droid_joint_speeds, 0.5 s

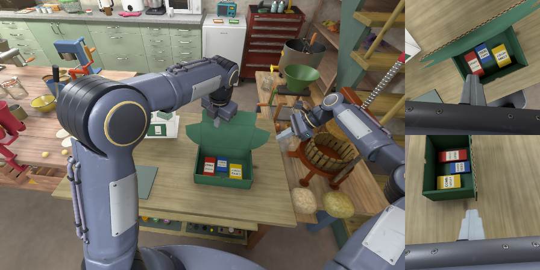R joints 30 60 54 54 -29 83 -84, 612 -200 187, -4 59 -81, 100 6 0, 0. L joints -39 35 -19 77 -14 69 -2, 532 57 295, 19 2 -98, -46 -88 -10, 0. Torso joints 527. Base. Head 11 47. Camera 52 15 741, 67 14 -73, 20 -98 0

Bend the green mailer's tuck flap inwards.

[0.00, 0.00, 0.00, 0.00, 0.00, 0.00, 0.00, 1.00, 0.24, 0.27, 0.17, -0.73, 0.00, 0.44, -0.79, 1.00, 0.000, 0.000, 0.000, 0.000, 0.00, 0.00]
